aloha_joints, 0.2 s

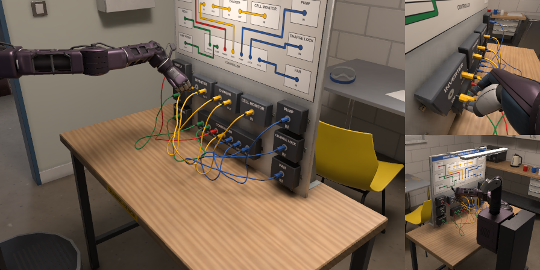R joints 90 38 -97 59 52 -71 137, 698 -334 1045, 59 13 -79, -2 -98 -18, 2, tips 14 29 104, 13 49 106, 6 38 53, -8 36 47, -18 35 43. Torso joints 714. Base. Camera -139 -1515 1568, 54 71 -45, 79 -61 0
[1.571, 0.657, -1.684, 1.037, 0.908, -1.241, 2.394, 0.03, 0.014, 0.029, 0.104, 0.013, 0.049, 0.106, 0.006, 0.038, 0.053, -0.008, 0.036, 0.047, -0.018, 0.035, 0.043, 0.714, 0.000, 0.000, 0.000]

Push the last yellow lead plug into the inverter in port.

[1.583, 0.609, -1.715, 0.948, 0.936, -1.214, 2.368, 0.00, 0.017, 0.056, 0.091, 0.019, 0.022, 0.092, 0.006, 0.038, 0.052, -0.008, 0.035, 0.047, -0.018, 0.034, 0.043, 0.713, 0.000, 0.000, 0.000]
